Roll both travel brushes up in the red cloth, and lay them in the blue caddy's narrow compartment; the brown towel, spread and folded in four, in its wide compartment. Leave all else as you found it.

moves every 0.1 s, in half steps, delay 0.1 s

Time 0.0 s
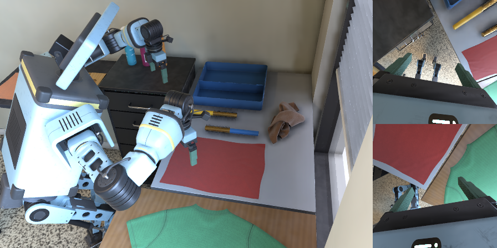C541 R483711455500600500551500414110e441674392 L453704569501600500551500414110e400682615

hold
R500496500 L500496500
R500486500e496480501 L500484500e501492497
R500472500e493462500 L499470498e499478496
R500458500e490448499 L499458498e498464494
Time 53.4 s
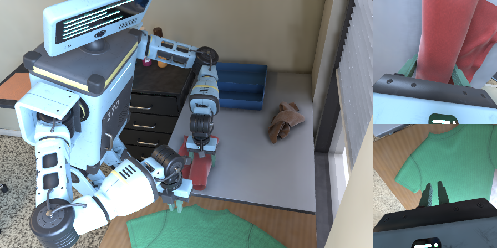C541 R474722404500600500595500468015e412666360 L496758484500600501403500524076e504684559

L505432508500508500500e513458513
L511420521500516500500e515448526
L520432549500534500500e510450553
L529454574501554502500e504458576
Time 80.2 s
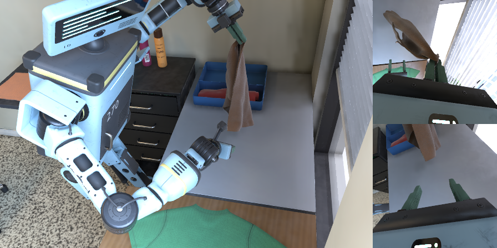C541 R517723469533564570590500457069e440691383 L538640514555582484580443481004e494622594

hold
hold
hold
hold
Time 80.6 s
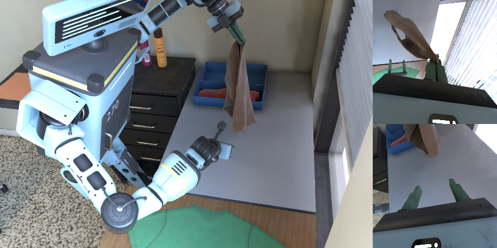C541 R517723469533564570590500457069e440691383 L538640514555582484580443481004e494622594

hold
hold
hold
hold
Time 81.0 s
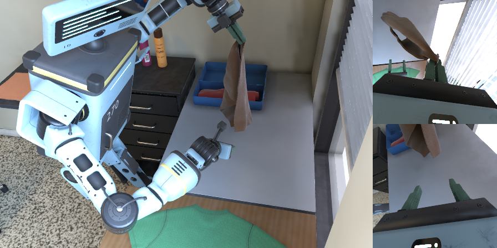C541 R517723469533564570590500457069e440691383 L538640514555582484580443481004e494622594

hold
hold
hold
hold
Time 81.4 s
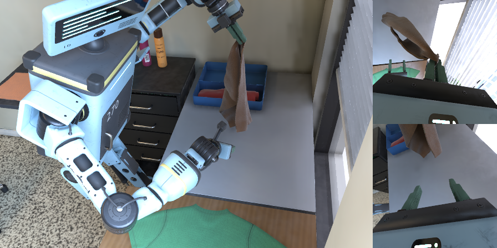C541 R517723469533564570590500457069e440691383 L538640514555582484580443481004e494622594

hold
hold
hold
hold
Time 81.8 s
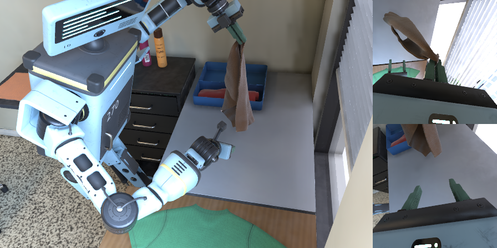C541 R517723469533564570590500457069e440691383 L538640514555582484580443481004e494622594

hold
hold
hold
hold
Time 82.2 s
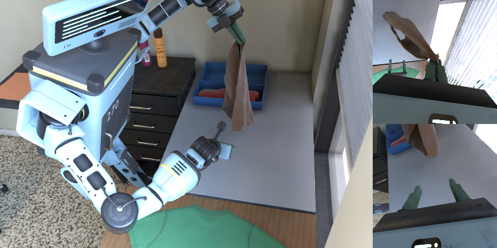C541 R517723469533564570590500457069e440691383 L538640514555582484580443481004e494622594

hold
hold
hold
hold
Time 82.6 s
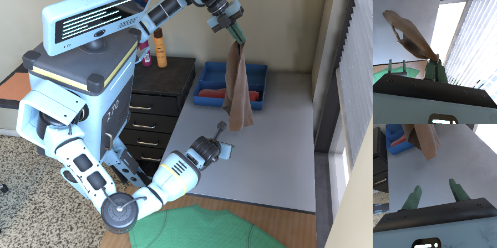C541 R517723469533564570590500457069e440691383 L538640514555582484580443481004e494622594

hold
hold
hold
hold
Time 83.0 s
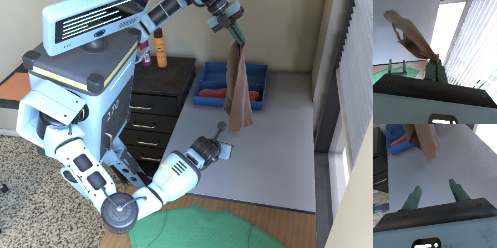C541 R517723469533564570590500457069e440691383 L538640514555582484580443481004e494622594

hold
hold
hold
hold
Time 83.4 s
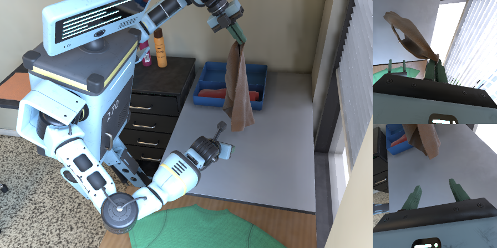C541 R517723469533564570590500457069e440691383 L538640514555582484580443481004e494622594

hold
hold
hold
hold
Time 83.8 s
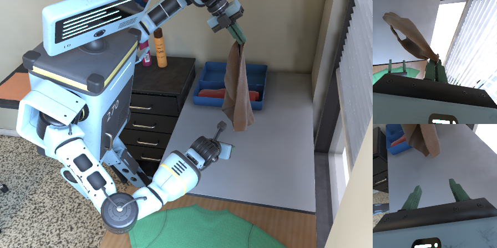C541 R517723469533564570590500457069e440691383 L538640514555582484580443481004e494622594

hold
hold
hold
hold
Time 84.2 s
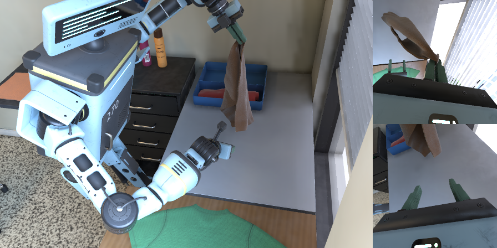C541 R517723469533564570590500457069e440691383 L538640514555582484580443481004e494622594

hold
hold
hold
hold
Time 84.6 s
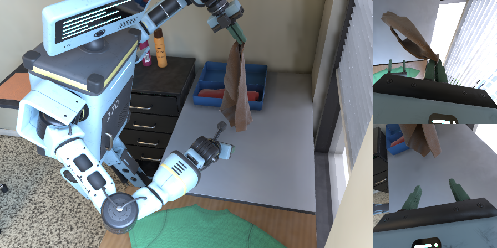C541 R517723469533564570590500457069e440691383 L538640514555582484580443481004e494622594

hold
hold
hold
hold
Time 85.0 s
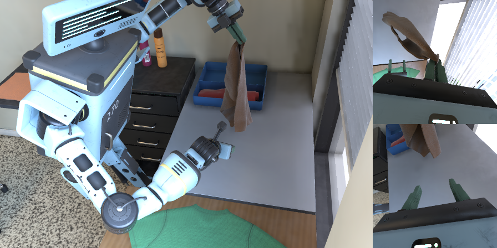C541 R517723469533564570590500457069e440691383 L538640514555582484580443481004e494622594

hold
hold
hold
hold
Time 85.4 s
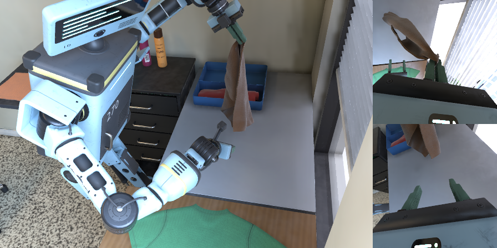C541 R517723469533564570590500457069e440691383 L538640514555582484580443481004e494622594

hold
hold
hold
hold
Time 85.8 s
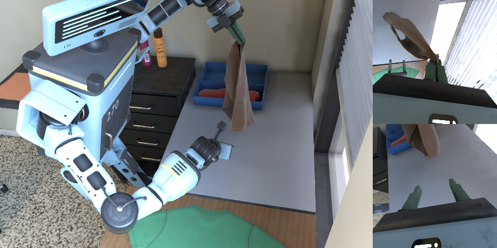C541 R517723469533564570590500457069e440691383 L538640514555582484580443481004e494622594

hold
hold
hold
hold
